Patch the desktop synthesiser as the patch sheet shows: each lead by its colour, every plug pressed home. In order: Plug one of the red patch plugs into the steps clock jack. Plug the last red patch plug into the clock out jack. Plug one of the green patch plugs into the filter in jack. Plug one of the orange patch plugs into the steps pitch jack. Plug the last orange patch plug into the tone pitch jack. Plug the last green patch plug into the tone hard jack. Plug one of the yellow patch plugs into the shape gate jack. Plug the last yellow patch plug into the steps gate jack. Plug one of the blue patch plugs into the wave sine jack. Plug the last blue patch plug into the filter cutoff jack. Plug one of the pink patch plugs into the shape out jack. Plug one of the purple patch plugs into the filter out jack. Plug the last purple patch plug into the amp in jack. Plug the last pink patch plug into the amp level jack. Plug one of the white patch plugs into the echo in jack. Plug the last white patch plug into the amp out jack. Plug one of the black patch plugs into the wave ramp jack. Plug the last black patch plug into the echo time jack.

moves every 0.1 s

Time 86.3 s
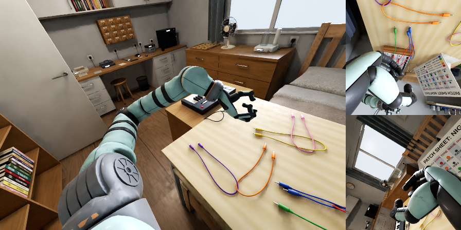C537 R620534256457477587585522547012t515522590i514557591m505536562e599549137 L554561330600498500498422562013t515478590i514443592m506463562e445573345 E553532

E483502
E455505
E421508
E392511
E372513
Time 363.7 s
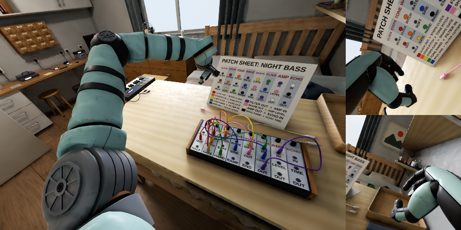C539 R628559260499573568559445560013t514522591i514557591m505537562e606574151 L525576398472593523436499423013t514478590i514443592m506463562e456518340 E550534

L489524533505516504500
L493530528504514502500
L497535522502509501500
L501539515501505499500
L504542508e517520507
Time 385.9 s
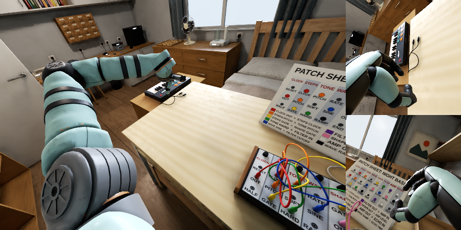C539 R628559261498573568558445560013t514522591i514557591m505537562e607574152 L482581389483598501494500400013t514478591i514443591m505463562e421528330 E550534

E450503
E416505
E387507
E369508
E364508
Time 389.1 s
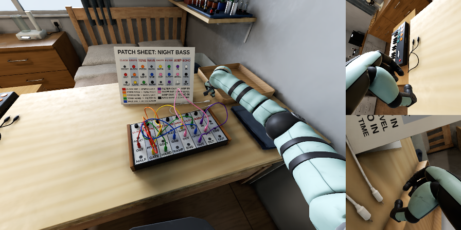C547 R557616399534594511468501595013t514522591i514557591m505537562e583572307 L356578298490598486581500442013t514478591i514443591m505463562e373525215 E491537

R501520498
R500510499
hold
hold
R501498498
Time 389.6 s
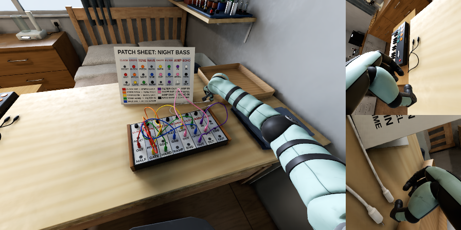C547 R556622399534593511468500595013t514522591i514557591m505537562e582575306 L356578298490598486581500442013t514478591i514443591m505463562e373525215 E491537

hold
R501499499
R500501499501500499500
R499503500501500498500
R499506500501500497500
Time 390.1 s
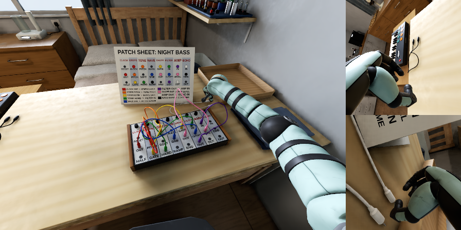C547 R556624399536593512468500595013t514522591i514557591m505537562e582575306 L356578298490598486581500442013t514478591i514443591m505463562e373525215 E491537

R499508499
R500508499501500499500
R500507499
R500505499
R500502500
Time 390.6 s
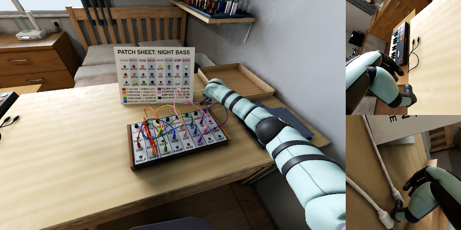C547 R556628400537592513468500595013t514522591i514557591m505537562e579577306 L356578298490598486581500442013t514478591i514443591m505463562e373525215 E491537

R500500500
R500499501
R500499502
R500500502
R500501501
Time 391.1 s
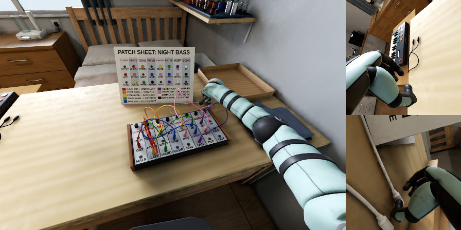C547 R555629401537592513468500595013t514522591i514557591m505537562e577577307 L356578298490598486581500442013t514478591i514443591m505463562e373525215 E491537

R500502500
R500502499
hold
hold
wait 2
R502499497500500499500t500502500i500498500
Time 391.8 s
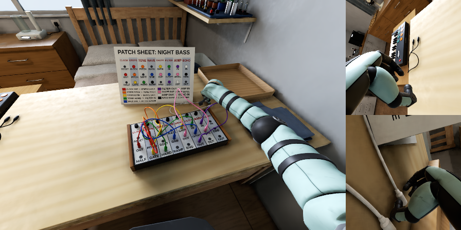C547 R555630402537592513468500595013t514522591i514557591m505537562e576577307 L356578298490598486581500442013t514478591i514443591m505463562e373525215 E491537

R502499496t500504500i500495500
R502499496
R502499496t500503500i500495500
Ri500495500
Rt500502500
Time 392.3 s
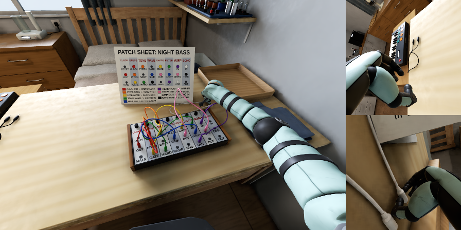C547 R556630400538592513468500595005t514526591i515552591m505537562e577578307 L356578298490598486581500442013t514478591i514443591m505463562e373525215 E491537

Rt500502500i500495500
Rt500502500i500495500
Rt500501499i500498499
Rt501509495i502492495m500500498
R501498499t502516490i503486490m500500497
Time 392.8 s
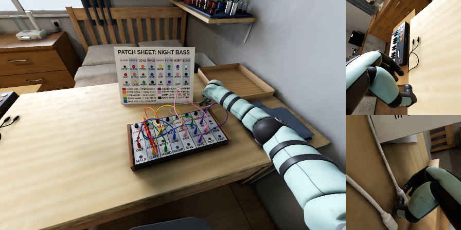C547 R556630400538592513468500595002t514528590i516548591m505537561e577578307 L356578298490598486581500442013t514478591i514443591m505463562e373525215 E491537

R501490499t502513493i503488493
R501479499t501509496i501490495m500500497
R501468499t501507497i501492496
R501460499500501502500i502492496m500500497
R502457499498504507500t501507497
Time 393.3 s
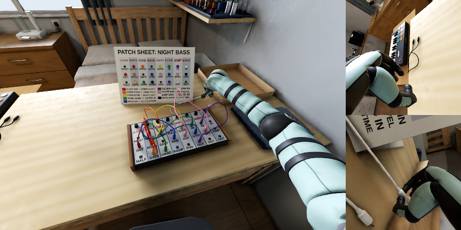C547 R556615401536593512469499595001t515529589i516548591m505537557e581573307 L356578298490598486581500442013t514478591i514443591m505463562e373525215 E491537

R503456498496506513500t501509496i502490494m500500497
R504457495496508517500t501508497i501491495
R504458490496510520500t501509496i501490494m500500498e513483500
R505461483496512523500t502511495i502488493m500500498
R505465476497513525500t502513494i503487492m500501498
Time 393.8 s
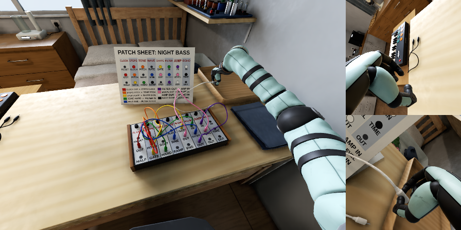C547 R556593395501600501488499599001t514529590i516547591m505537554e589565307 L356578298490598486581500442013t514478591i514443591m505463562e373525215 E491537

R505471469498513527500t502515492i503485490
R505477464498514529500t503517491i504484489
R504483461500514529500t503517490i504483488
R502488459502514529500
R500494457503513528500
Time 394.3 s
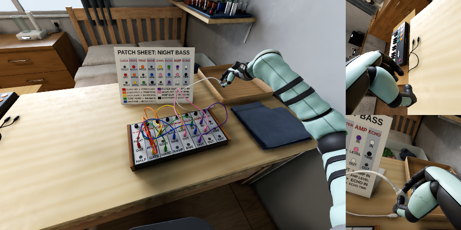C547 R556583375451586509516498599001t515529590i516547591m505538553e611570291 L356578298490598486581500442013t514478591i514443591m505463562e373525215 E491537

R499500456504512527500
R497506457505512526500
R494512458506511524500
R492520462506510521500e502546455
R491527468506508518500
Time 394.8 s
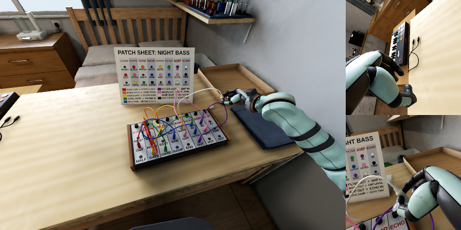C547 R553589354423556530537500593000t515529590i516547591m505538553e623586266 L356578298490598486581500441013t514478591i514443591m505463562e373525216 E491537

R491533480505506512500
R490537491503504507500
R491535498t502515491i504485489
R493528501t502513493i503486491
R495520501500500501500t502511494i503488492
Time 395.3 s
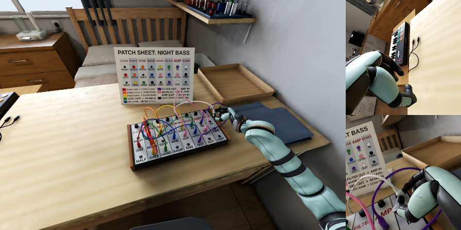C547 R548606351420547536541500591001t515529590i516547591m505538553e614605254 L356578298490598486581500442013t514478591i514443591m505463562e373525216 E491537

R497514501t501510495i502490493
R499507500t501507497i502492495
hold
hold
hold
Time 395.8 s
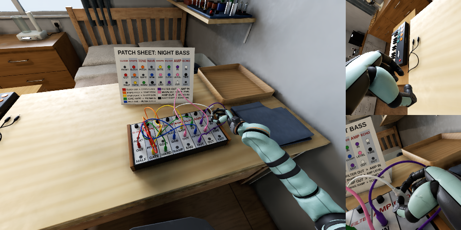C547 R548609351419547536541500591001t515529590i518547591m505538553e612607253 L356578298490598486581500442013t514478591i514443591m505463562e373525216 E491537

hold
hold
hold
R499501498501500500500
R497503498502500499500
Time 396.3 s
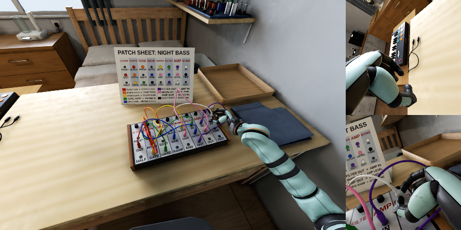C547 R547610351419547536541500591001t515529590i518547591m505538553e612607253 L356578298490598486581500442013t514478591i514443591m505463562e373525216 E491537

R496504498503500499500
R495504497503500500500
R495503497503500500500
R497502498
R499500499501500500500
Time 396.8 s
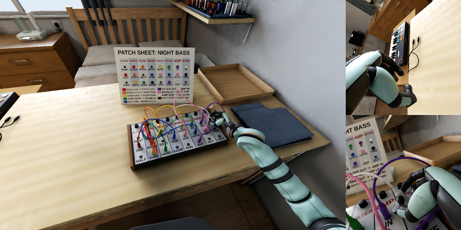C547 R545612351420546539541495591001t515529590i518547591m505538553e608611251 L356578298490598486581500442013t514478591i514443591m505463562e373525216 E491537

hold
R501499499
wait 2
R500499500
R500501501
R500502502
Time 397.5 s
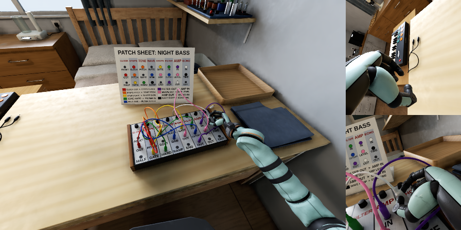C547 R545613351420546539541495591001t515529590i518547591m505538553e608611251 L356578298490598486581500442013t514478591i514443591m505463562e373525216 E491537

R500501502t503507497
R500501502
R501501501
hold
hold
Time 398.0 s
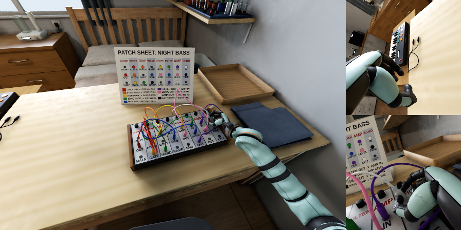C547 R545614352420546539541495591002t516528590i518547591m505538553e607611251 L356578298490598486581500442013t514478591i514443591m505463562e373525216 E491537

R500499499
Rt501509496i500491494
R502499498t501507497i500492495
R503499497
R504499498t502509496i500490493
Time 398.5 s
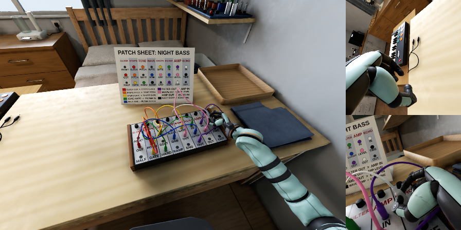C547 R545614352420546539541495591002t516528590i518547591m505538553e608611251 L356578298490598486581500442013t514478591i514443591m505463562e373525216 E491537

R505499499t502511495i500488492
R505499498t502513494i501486491
R504499498t502515492i504485489
R503499498t502516491i504483487
Rt502517490
